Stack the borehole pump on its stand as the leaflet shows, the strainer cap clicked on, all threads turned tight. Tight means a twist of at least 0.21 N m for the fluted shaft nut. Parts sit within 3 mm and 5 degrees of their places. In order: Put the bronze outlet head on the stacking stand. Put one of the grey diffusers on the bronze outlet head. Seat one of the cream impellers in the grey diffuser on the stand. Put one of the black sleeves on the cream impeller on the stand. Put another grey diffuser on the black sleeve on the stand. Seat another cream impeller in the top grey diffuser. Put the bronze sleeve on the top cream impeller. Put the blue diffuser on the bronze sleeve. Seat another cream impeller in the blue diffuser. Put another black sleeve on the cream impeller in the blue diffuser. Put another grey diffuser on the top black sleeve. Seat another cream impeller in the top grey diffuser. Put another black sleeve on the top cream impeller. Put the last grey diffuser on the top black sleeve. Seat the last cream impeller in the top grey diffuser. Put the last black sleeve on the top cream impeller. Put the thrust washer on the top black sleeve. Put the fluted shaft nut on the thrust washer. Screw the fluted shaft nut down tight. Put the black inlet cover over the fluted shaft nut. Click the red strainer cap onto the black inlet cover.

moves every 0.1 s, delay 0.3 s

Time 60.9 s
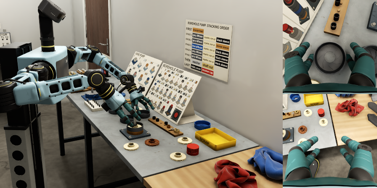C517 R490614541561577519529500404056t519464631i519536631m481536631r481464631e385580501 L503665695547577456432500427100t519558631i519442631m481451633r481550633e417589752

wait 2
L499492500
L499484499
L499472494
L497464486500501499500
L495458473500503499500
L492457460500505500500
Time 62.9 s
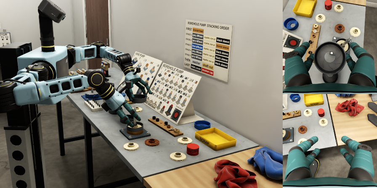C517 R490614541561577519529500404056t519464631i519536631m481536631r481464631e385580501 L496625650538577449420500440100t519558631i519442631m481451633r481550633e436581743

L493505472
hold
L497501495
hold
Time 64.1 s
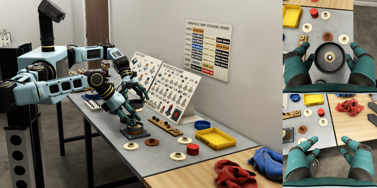C517 R490614541561577519529500404056t519464631i519536631m481536631r481464631e385580501 L492631632535576446415500447100t519558631i519442631m481451633r481550633e447584733

L497543502
L498531501
L498517501
hold
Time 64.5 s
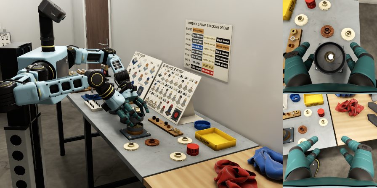C517 R490614541561577519529500404056t519464631i519536631m481536631r481464631e385580501 L492649632535576445415500447100t519558631i519442631m481451633r481550633e447591732

hold
hold
hold
Lm500496501r500504501
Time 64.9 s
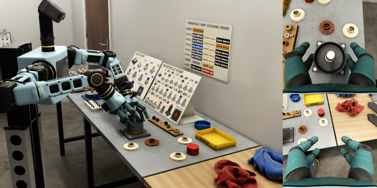C517 R490614541561577519529500404056t519464631i519536631m481536631r481464631e385580501 L492653632535576445415500447100t519558631i519442631m481451633r481550633e447593732

Lm500498501r500502501
hold
Lm500497501r500503501
Lm500494500r500506500
Lm500492499r500509499
Lm500491497r500508497
Lr500506497
hold
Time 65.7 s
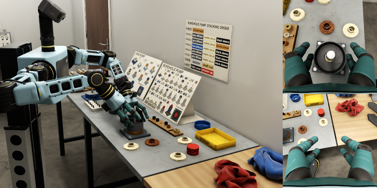C517 R490614541561577519529500404056t519464631i519536631m481536631r481464631e385580501 L492654632535576446415500447100t519558631i519442631m481444634r481557634e447593732

hold
L499488501t500489500i500512500m500510499r500490499
L499475502r500489500
L500460510500499500500t500489500i500511500m500511500r500489500
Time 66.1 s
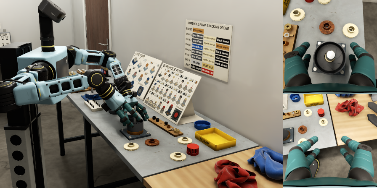C517 R490614541561577519529500404056t519464631i519536631m481536631r481464631e385580501 L492653632535576445415500447100t519558631i519442631m481437632r481563631e447593732

L500450519500498500500t500489500i500511500m500511500r500489500
L500448532500496500500t500489500i500511500m500512500r500489500
L499452543500494500500t500496500i500504500m500511500r500489500
L499464553500493501500t500496500i500504500m500510500r500490500
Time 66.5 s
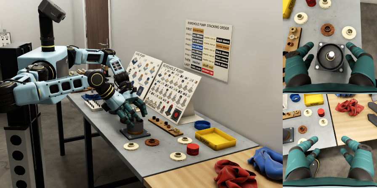C517 R490614541561577519529500404056t519464631i519536631m481536631r481464631e385580501 L492643634535576446416500446074t519545632i519454631m481450631r481551631e445589734

L499478561500492501500t500496500i500506500m500504500r500496500
L500495565500491500500t500485498i500522497m500518498r500482498
L500509567500491500500t500496499i500507499m500507499r500493499
L500519566500490500500t500503500i500497500m500500499r500499500
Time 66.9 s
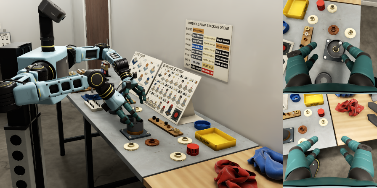C517 R490614541561577519529500404056t519464631i519536631m481536631r481464631e385580501 L493630652539576449421500439057t519536632i519463631m481461631r481539632e434584744

L500525566500491500500m500494501
L499528564501491500500r500505500
L500529564501491500500
L500529564501491500500m500499500
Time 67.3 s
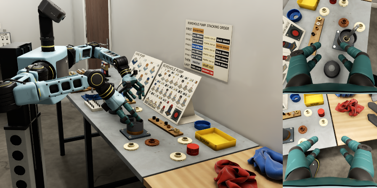C517 R490614541561577519529500404056t519464631i519536631m481536631r481464631e385580501 L493635670544576452426500432052t519535631i519467631m481466631r481534631e418584753

L499529564500491500500
L499529564500490500500
L500529564501490500500
L500529563501491500500
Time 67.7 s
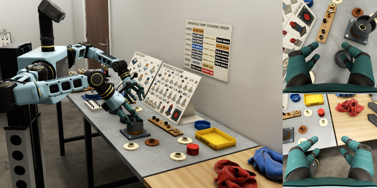C517 R490614541561577519529500404056t519464631i519536631m481536631r481464631e385580501 L493644690548576456433500426056t519536631i519464631m481464631r481536631e405584756

L500529561501491500500e486501501
L499525554501492500500
L499520544501493500500
L499512529
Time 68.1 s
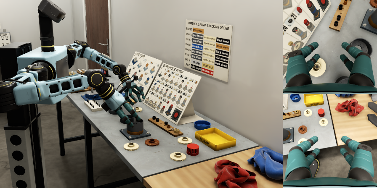C517 R490614541561577519529500404056t519464631i519536631m481536631r481464631e386580501 L494654710552576461441500419056t519536631i519464631m481463631r481536631e399583756

hold
L499502506
hold
hold
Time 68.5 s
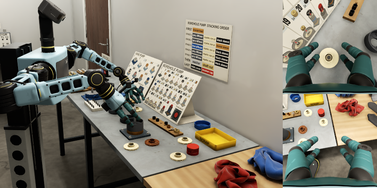C517 R490614541561577519529500404056t519464631i519536631m481536631r481464631e386581501 L494659721554577465445500416056t519536631i519464631m481463631r481536631e397583756

hold
L499506500500497500500
L500511499500494500500
L500516499500493500500
L499517499500493500500
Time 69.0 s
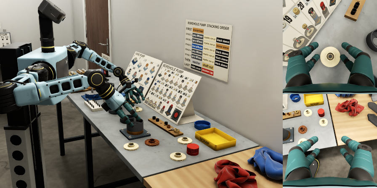C517 R490614541561577519529500404056t519464631i519536631m481536631r481464631e386581501 L494660722554577466447500415056t519536631i519464631m481463631r481536631e397583756

L499515499
L499512499
L499508499
hold
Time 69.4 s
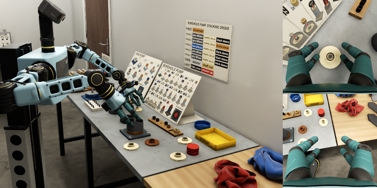C517 R490614541561577519529500404056t519464631i519536631m481536631r481464631e386581501 L494665722556577470452500412056t519536631i519464631m481463631r481536631e399584756

hold
hold
hold
L499499500t500489500i500511500m500511500r500489501
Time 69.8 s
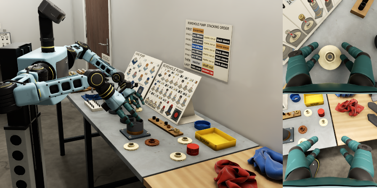C517 R489614541561577519529500404056t519464631i519536631m481536631r481464631e386581501 L494667722557577470453500412056t519536631i519464631m481463631r481536631e400584756

L499497500t500493499i500511499m500511499r500489499
Lt500482496i500527493m500528493r500472493
Lt500475491i500539483m500542483r500458483
Lt500475490i500537481m500546479r500454479
L499498500t500486494i500520489m500544480r500456480
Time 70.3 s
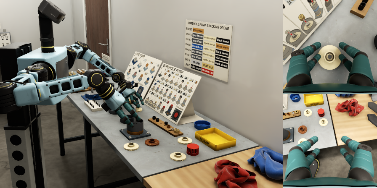C517 R490614541561577519529500404056t519464631i519536631m481536631r481464631e386581501 L494666722557577470453500412034t519527630i519476630m481467631r481533631e400584756

Lt500515506i500475510m500509499r500492499
L499497500t500516507i500474511m500511500r500491500
L499491500i500476509m500512499r500489499
L499482498t500506502i500488503m500513499r500487499
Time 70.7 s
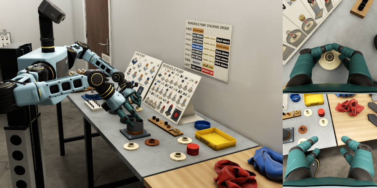C517 R490614541561577519529500404056t519464631i519536631m481536631r481464631e386581501 L494666722557577470453500412000t519512626i519498622m481467631r481532631e400584756

L499472489500502500500m500514498r500486498
L499465476500504500500m500516498r500484498
L499462460500507500500m500517497r500483497
L499464446500510500500m500518496r500482497
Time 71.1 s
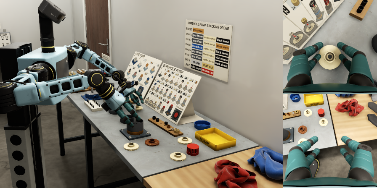C517 R490614541561577519529500404056t519464631i519536631m481536631r481464631e386581501 L494662721557577470453500412034t519526631i519475631m481467632r481533632e398583756

L498466437499512500500m500520495r500480496
L498467433499513500500m500521495r500479496
L498468432499513500500m500522494r500478495
L498468432500513500500m500523494r500476494
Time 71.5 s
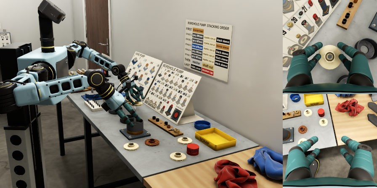C517 R490614541561577519529500404056t519464631i519536631m481536631r481464631e386581501 L494650706553577465445500416035t519526631i519474631m481467632r481533632e399583756

L497469431500513500500m500524493r500475493
L497469431500513499500m500526493r500474493
L497469431499513499500m500527492r500472492e547503486
L498469431499513500500m500528491r500471491
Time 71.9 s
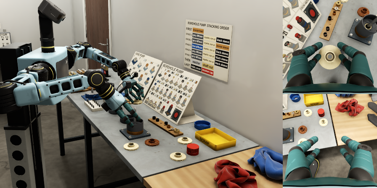C517 R490614541561577519529500404056t519464631i519536631m481536631r481464631e386581501 L493639681547577457433500426035t519526631i519474631m481468632r481533632e409585755

L498469431499513500500m500529491r500470491
L497471431500513500500m500530490r500469490
L497474430500513499500m500531489r500468489
L497479431500513499500m500532488r500466488e553497462
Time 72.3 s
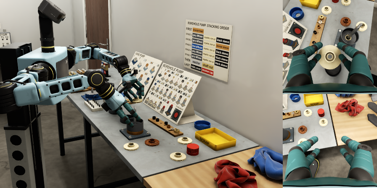C517 R490614541561577519529500404056t519464631i519536631m481536631r481464631e386580501 L493631662541577451424500435035t519526631i519474631m481468632r481533632e424586750

L497489438499511499500m500533488r500465488e545497463
L497498450499509500500m500535487r500464487e535501467
L498502467499506500500m500536486r500463486e522503478
Lm500537486r500462485e511503488
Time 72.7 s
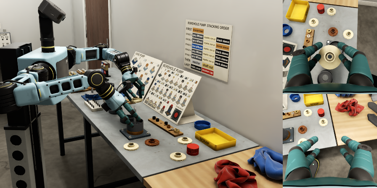C517 R490614541561577519529500404056t519464631i519536631m481536631r481464631e386581501 L493624640535577446416500446035t519526631i519474631m481467632r481533632e441585739

Lm500538485r500461484
Lm500539485
Lm500540484r500460484
Lr500459483
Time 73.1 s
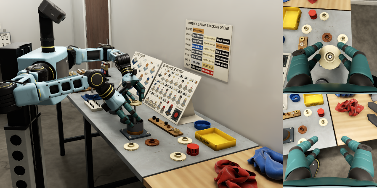C517 R490614541561577519529500404056t519464631i519536631m481536631r481464631e385580501 L492624632532577444413500451035t519526631i519474631m481467632r481533632e446586733

L499501501m500541483
L499506501m500542483r500458483
L498512502m500543482r500457482
L498517502
L498519501m500544481r500456481
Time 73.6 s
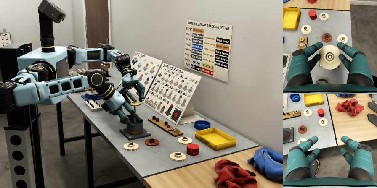C517 R490614541561577519529500404056t519464631i519536631m481536631r481464631e385580501 L492625631532577444413500451035t519526631i519474631m481467632r481533632e446586733

L499519501r500455481
L499520501
L499525501
L499532501
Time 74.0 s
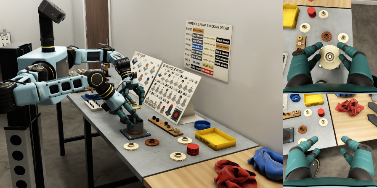C517 R490614541561577519529500404056t519464631i519536631m481536631r481464631e385580501 L492631632532577444413500451035t519526631i519474631m481467632r481533632e446589734

L499537501
L499537501m500544481
L499532501
L499523501
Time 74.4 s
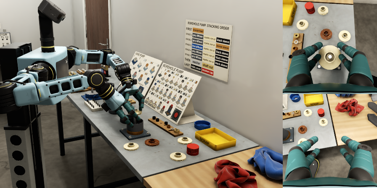C517 R489614541561577519529500404056t519464631i519536631m481536631r481464631e385580501 L492640632532577444413500451035t519526631i519474631m481468632r481533632e446592733

L499514501
hold
hold
L499500501
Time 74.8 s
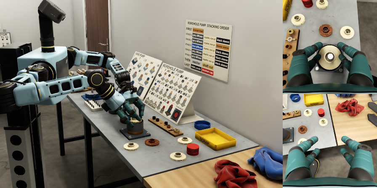C517 R490614541561577519529500404056t519464631i519536631m481536631r481464631e386580501 L492649632532577444413500451035t519526631i519474631m481467632r481533632e445596733

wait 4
L499499502
hold
hold
Lm500524494r500476494
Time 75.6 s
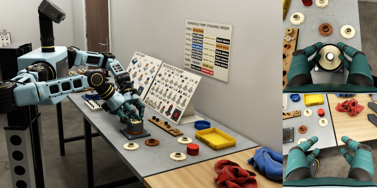C517 R490614541561577519529500404056t519464631i519536631m481536631r481464631e385580501 L492649632532577444413500451035t519526631i519474631m481467632r481533632e445597733

Lm500494500r500507500
Lm500491500r500509500
Lm500488499r500512499
Lm500494499r500506499
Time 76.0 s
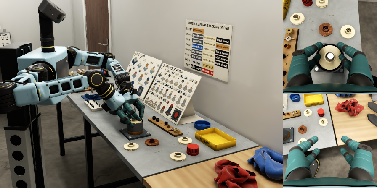C517 R490614541561577519529500404056t519464631i519536631m481536631r481464631e385580501 L492649632532576444413500451035t519526631i519474631m481467632r481533632e445597733

Lm500498499r500502499
Lm500500499r500500499
Lm500502500r500498499
Lm500503501r500496500
Lm500502501r500498501
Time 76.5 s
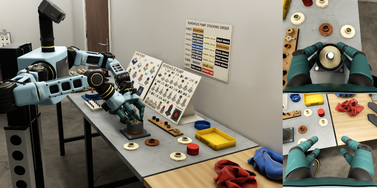C517 R490614541561577519529500404056t519464631i519536631m481536631r481464631e385580501 L492649632532577444413500451035t519526631i519474631m481462631r481538631e445596733

Lm500500501
Lm500499500r500501500
hold
Lm500499499
L499497501t500496499i500504500m500506499r500494499
L500487501t500496500m500512500r500488500e502491501
L501473501t500497500i500503500m500512500r500488500
L504457502t500499500m500501500r500499500
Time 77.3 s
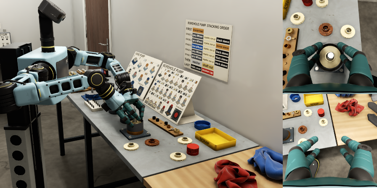C517 R490614541561577519529500404056t519464631i519536631m481536631r481464631e385580501 L492649632532577444413500451035t519526631i519474631m481463631r481536631e445596733

L508445503t500492497i500512496m500510497r500490497
L518441506500499500500t500499500i500500501m500505500r500496500
L529445509500497500500t500495499i500507498m500511498r500489498
L542467512500496500500t500504502i500495502m500501501r500498501
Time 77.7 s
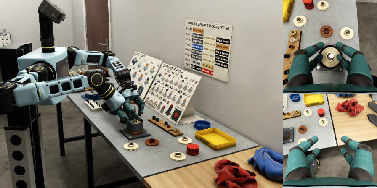C517 R490614541561577519529500404056t519464631i519536631m481536631r481464631e386581501 L493640632532577444413500450028t519522631i519478631m481473631r481527631e446591734

L552492516500496500500t500503501
L555518517500495500500
L553535517500495499500
L550545516500495499500r500501500
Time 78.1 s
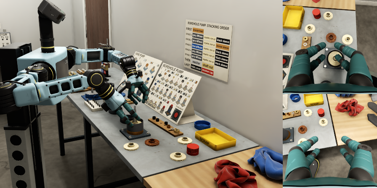C517 R489614541561577519529500404056t519464631i519536631m481536631r481464631e386581501 L505626635533577445415500448023t519520631i519481631m481480631r481521631e448587732

L547551515500496499500
L545554515500496499500
L543554515500496499500
L538548513500496499500
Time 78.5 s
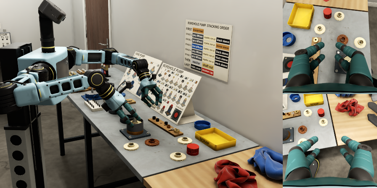C517 R490614541561577519529500404056t519464631i519536631m481536631r481464631e385581501 L520636640535577447417499444027t519522631i519479631m481479631r481522631e451592727

L530539511500496499500
L519526508
hold
L503506503501499499500
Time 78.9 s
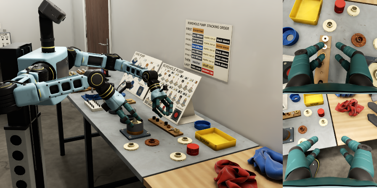C517 R490614541561577519529500404056t519464631i519536631m481536631r481464631e385581501 L534651643537577447419499441027t519522631i519478631m481479631r481522631e454599719

L500502501
hold
hold
hold
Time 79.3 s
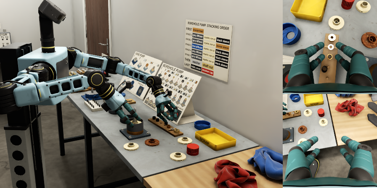C517 R490614541561577519529500404056t519464631i519536631m481536631r481464631e385581501 L538656645538577448420499440027t519522631i519478631m481479631r481522631e455601717

hold
L499509500
L499517500
L499520500
L499518501
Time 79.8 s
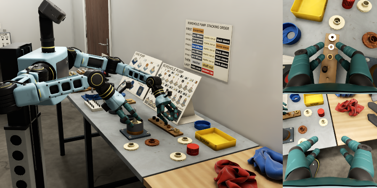C517 R490614541561577519529500404056t519464631i519536631m481536631r481464631e385581501 L538657645539577449420500440027t519522631i519478631m481479631r481522631e455601717

hold
hold
hold
hold
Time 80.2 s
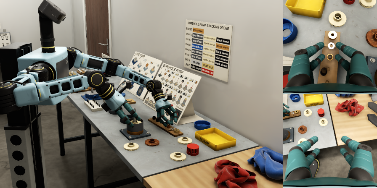C517 R490614541561577519529500404056t519464631i519536631m481536631r481464631e385581501 L538663645538577449420500440027t519522631i519478631m481479631r481522631e455604715

L499500500
hold
Lm500508500r500492500
Lm500512498r500488498
Lm500513498r500487498
Lm500513496r500487496
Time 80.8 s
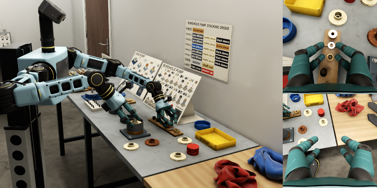C517 R490614541561577519529500404056t519464631i519536631m481536631r481464631e385581501 L538663645539577449420500440027t519522631i519478631m481480631r481521631e455604715

Lm500515494r500486495
Lr500485495
hold
hold
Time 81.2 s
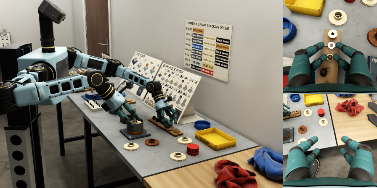C517 R490614541561577519529500404056t519464631i519536631m481536631r481464631e385581501 L538663645539577449420500440027t519522631i519478631m481485631r481516631e455604715

Lr500486494
hold
hold
L499492501
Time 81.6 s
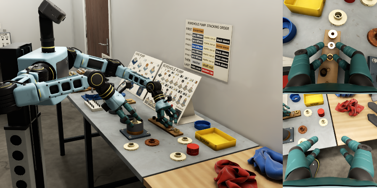C517 R490614541561577519529500404056t519464631i519536631m481536631r481464631e385581501 L538663645539577449420500440027t519522631i519478631m481486631r481515631e455604715

L497483500e502488504
L491470499e500483511
L483461496500501500500
L470456493500502500500
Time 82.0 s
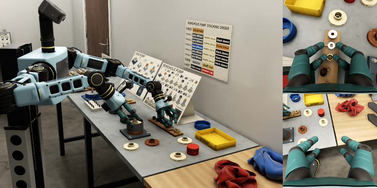C517 R490614541561577519529500404056t519464631i519536631m481536631r481464631e385581501 L538662645539577449420500440027t519522631i519478631m481485631r481515631e455603716

L458455489500503500500
L449455487500503500500
L445455485499503500500
L443455485499503500500
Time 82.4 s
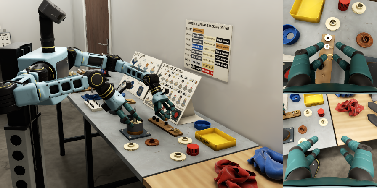C517 R490614541561577519529500404056t519464631i519536631m481536631r481464631e385581501 L530649642538577448419500441027t519522631i519478631m481485631r481515631e453596722

L443456484500504501500
L442458484500504501500
L443462484500504501500
L447473486
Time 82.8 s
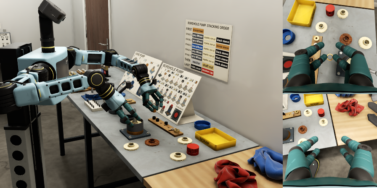C517 R490614541561577519529500404056t519464631i519536631m481536631r481464631e385581501 L511633637537576447418501443027t519522631i519478631m481485631r481515631e449590730

L454484488500503501500
L469493492
L482498496
hold
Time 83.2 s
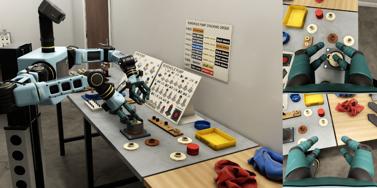C517 R489614541561577519529500404056t519464631i519536631m481536631r481464631e385581501 L497625633535577446416500446027t519522631i519478631m481485631r481515631e447587733

hold
hold
hold
hold
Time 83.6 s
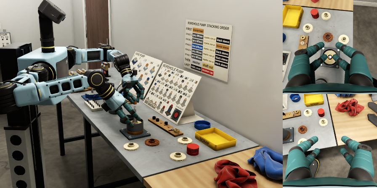C517 R490614541561577519529500404056t519464631i519536631m481536631r481464631e386581501 L492625632534577446415500447027t519522631i519478631m481485631r481515631e446586733

hold
L499506500e500498501
L499512500e501502498
L499517500e500504500
L498518500
L499519500
